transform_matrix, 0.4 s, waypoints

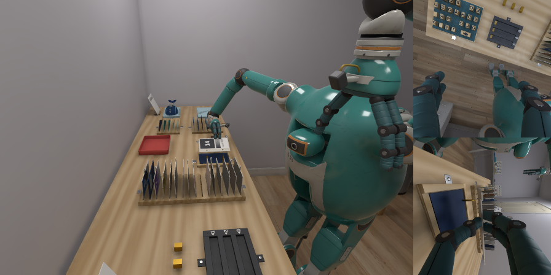R 279 -455 98, 26 94 -21, 7 20 98, 0, tips 0 -7 144, 12 6 146, -12 6 146. L 328 292 407, 0 0 -100, 0 -100 0, 126, tips 0 75 145, 12 -74 147, -12 -74 147. Base. Camera 707 560 580, -31 -86 -40, -94 34 0
right matrix: -0.964 0.068 0.256 0.279 0.265 0.204 0.942 -0.455 0.012 0.977 -0.215 0.098; gripper: 0.000; thumb: 0.000 -0.007 0.144; index: 0.012 0.006 0.146; middle: -0.012 0.006 0.146
left matrix: 1.000 0.000 0.000 0.328 0.000 -1.000 0.000 0.292 0.000 0.000 -1.000 0.407; gripper: 0.126; thumb: 0.000 0.075 0.145; index: 0.012 -0.074 0.147; middle: -0.012 -0.074 0.147
base: 0.000 0.000 0.000

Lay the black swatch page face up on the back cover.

right matrix: -0.967 0.057 0.249 0.285 0.256 0.204 0.945 -0.435 0.003 0.977 -0.212 0.084; thumb: 0.000 0.006 0.137; index: 0.012 -0.004 0.141; middle: -0.012 -0.004 0.141
